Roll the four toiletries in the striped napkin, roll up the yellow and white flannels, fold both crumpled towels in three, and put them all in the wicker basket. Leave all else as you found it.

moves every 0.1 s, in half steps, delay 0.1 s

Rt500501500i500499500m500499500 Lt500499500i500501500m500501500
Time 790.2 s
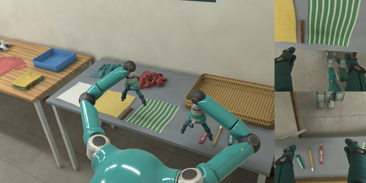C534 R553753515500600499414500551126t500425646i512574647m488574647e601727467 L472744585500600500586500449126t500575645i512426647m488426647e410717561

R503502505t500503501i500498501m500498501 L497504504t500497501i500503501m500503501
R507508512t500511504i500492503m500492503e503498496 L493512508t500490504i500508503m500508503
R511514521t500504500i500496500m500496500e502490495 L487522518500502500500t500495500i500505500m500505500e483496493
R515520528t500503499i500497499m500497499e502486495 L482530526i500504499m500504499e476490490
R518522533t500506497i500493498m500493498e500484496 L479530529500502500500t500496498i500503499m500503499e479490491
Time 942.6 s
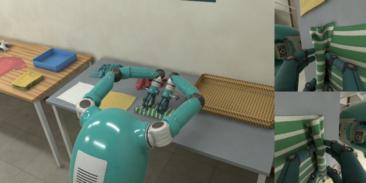C534 R512780599457571444458429443018t500482646i512515646m488519647e561735560 L491779612457571444543570557026t500522646i512479646m488480646e444722630

hold
R500500500503500496500 L501498502502500499500t500501500m500499500
R501500502506500494500t500502499i500500499m500498499 L502498504505500497500t500502500i500498500m500497500
R504500503510502493500t500499499i500502500m500499499 L504500503508500493500
R504500503513502491500t500496500i500505501m500501500 L505500504510500493500t500502500i500497500m500497500
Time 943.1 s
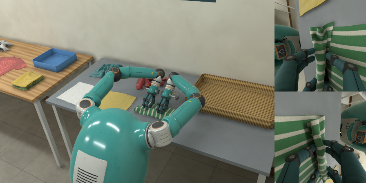C534 R512780599459574447455433441018t500482645i512516646m488519647e562734560 L491779613459574446545567559029t500524646i512478646m488478646e443720630

R503498505514500488500t500494500i500506501m500503500 L504498507511500492500
R503498505514500488500i500505500e507476492 L504498507511500492500t500503500i500497500m500497500
R503500505515500490500t500494500i500505500m500504500 L504500507511500492500
R505500504515500490500t500494500m500503500 L506500506511500492500t500503500i500497500m500497500
R506500506513500491500t500495500i500504500m500504500 L507500508511500492500
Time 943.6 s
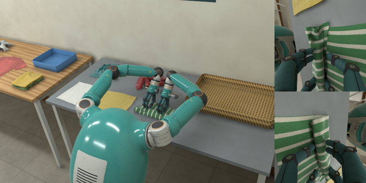C534 R514780601468585458449447433031t500475645i512523647m488523647e564729557 L492779615465582454550557565036t500527646i512474646m488474646e440716631

R507498508510500493500t500497500i500504500m500504500 L507498510511500492500t500503500i500497500m500497500
R507500508508500493500 L507498510511500492500
R507500510510500493500t500497500i500504500m500504500 L507498510512500489500t500503500i500497500m500497500
R507494508513500491500 L507496508514500488500
R504488507516500487500t500496500i500504500m500504500 L506490506517500486500t500503500i500497500m500497500
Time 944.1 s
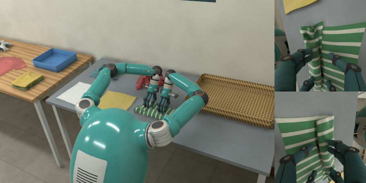C534 R516780603474591466445458428041t500470645i512528647m488528647e565727556 L495778617473589464554545571043t500531646i512471646m488471647e437712631

R502480504521500484500i500504500 L503480505523500483500
R500474500524500482500t500497500i500504500m500504500 L501472502526500481500t500504500i500496500m500496500
R500470500525500479500t500497500i500504500m500504500e510460481 L499470498527500479500
R499472498525500479500t500496500i500504500m500504500e507462483 L498472496529500478500t500504500i500496500m500496500
R496478493527500479500t500496500m500504500e509466479 L495478496530500479500
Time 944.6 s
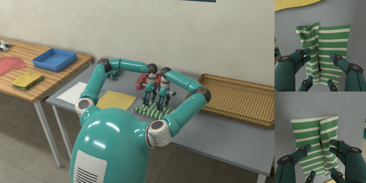C534 R516773604491599487440485421050t500466645i512533647m488533647e567718552 L495772618491599487560516578052t500535646i512466646m488466647e427701631

R492484489528500480500t500496500i500503500m500504500e507470483 L493484490528500480500t500504500i500496500m500496500e463460490
R490488485528500480500t500496500i500503500 L490486485527500479500
R489490483527500479500i500504500m500504500 L489488483527500479500t500503500i500497500m500497500
R490494485521500484500 L489494488521500484500
R493496490515500490500m500502500 L493496490514500488500i500498500m500498500
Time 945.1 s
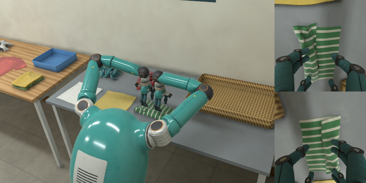C534 R514770601509599512440515421060t500461645i512538647m488538647e568711548 L493769615509599512560485578060t500539646i512462646m488462647e418693629

R496498497508502493500t500499500 L497498495508500493500
hold
R500500500
hold
Rt500498500i500502500m500501500 Lt500501500i500499500m500499500
R498504496498498501500 L496504497498498501500
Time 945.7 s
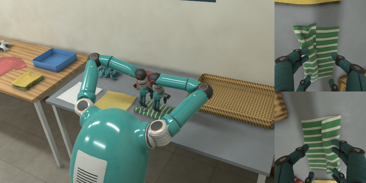C534 R514769601512598516440520422061t500460645i512538647m488539647e568711548 L493769615512598515560481578061t500539646i512461646m488461646e417692629

R494508494496496502500t500496500i500504500m500504500 L493508492496496502500t500503500i500498500m500498500
R491514491493494504500 L492514489494494506500m500498500
R489516488492492507500t500496500i500504500m500504500 L490516485492494507500t500503500i500497500m500497500
R488518486490492507500t500497500i500503500m500504500 L487518484492494507500
R489518488491494505500t500496500i500504500m500504500 L487518484492494507500t500503500i500497500m500497500
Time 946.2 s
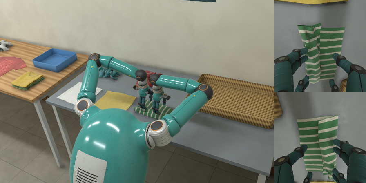C534 R512772599508599511444514419070t500456645i512543647m488542647e569713548 L490772612508599511557487581067t500543646i512459646m488459646e418693629

R488518491491494505500i500504500m500504500 L488520486491492505500
R491518491492494507500i500502500m500502500 L491520487493494504500t500501500i500499500m500499500
R494520494494496506500 L493520492495496503500
R498520496495498503500t500501500 L498518496496498505500i500501500m500501500
R499518498496500502500t500501500i500499500m500499500 L500518500t500496500i500503500m500503500
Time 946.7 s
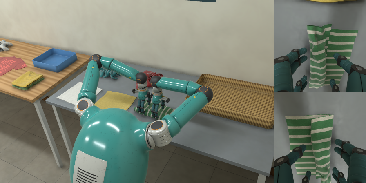C534 R509778596503600504447505415076t500453645i512546647m488546647e569717550 L488777609503600505553494585070t500545646i512457646m488457646e419696630

R500518500496500502500i500500499m500500499 L500518500496500502500t500498500i500502500m500502500
R501518502496500502500t500504500i500497500m500497500 L500518500t500497500i500503500m500503500e504506503
R501518502496500502500t500501500i500498500m500498500 L500518500496500502500t500500499i500501500m500501500e505504502
R500514500t500504500i500497500m500497500 L500514500t500499500
R500510500t500499500i500499500m500499500 L500510500498500501500
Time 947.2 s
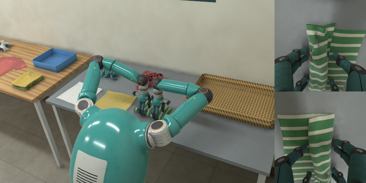C534 R509782596501600501447501415072t500455645i512544647m488544647e569720550 L488782609501600502553498585065t500542645i512460646m488460646e421698631

R500506500m500501500
Rt500499500i500501500m500501500 L500502500
R500500500498500501500
hold
hold
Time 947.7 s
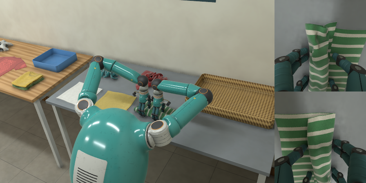C534 R509783596501600500447500415072t500455645i512544646m488544647e569720550 L488782609501600502553498585065t500541646i512460646m488460646e421698631

R499500498t500502500i500498500m500498500 Lt500499500i500501500m500501500
Rt500503500i500497500 L499500498t500497500i500503500m500502500
R498500496t500503500m500497500 Lm500503500
R498500496502500499500t500503500 L499498498t500497500
Rt500505500i500497500m500496500 Lt500498500i500502500m500503500
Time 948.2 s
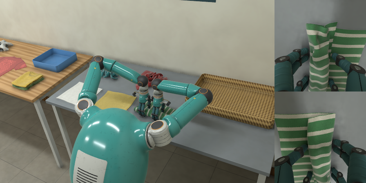C534 R509783596501600500447501415067t500457645i512542646m488542647e569720550 L488783608501600502553498585060t500539646i512462646m488461647e421698631

R497500499i500497500 L499500498t500497499i500503500
Rt500505500i500496500m500496500 Lt500497500m500503500
R498500496i500496500m500496500 L499500498500502500500t500497500
R498500496t500504500i500496500m500496500 L498500496i500503500m500503500
R498500496t500504500i500496500m500496500 Lt500498500
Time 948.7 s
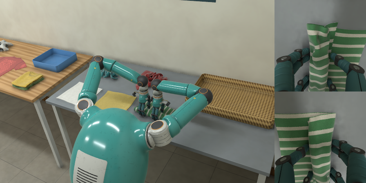C534 R508783595501600501447501415057t500463645i512537647m488537647e569720550 L487782608501600502554498584054t500535645i512465646m488465647e421698631

R498500496501500502500t500504500i500496500m500496500 L497500499t500496500i500504500m500504500
Rt500504500i500496500m500496500e501494497 L497500499t500499500i500501500m500501500
R499500498t500504499i500496499m500496499 L499500498t500496500i500503500m500503500
R497498499t500504499i500496499 L499500498502500499500i500503500m500503500
R496500497t500504499i500496499m500496499 Li500502500m500502500
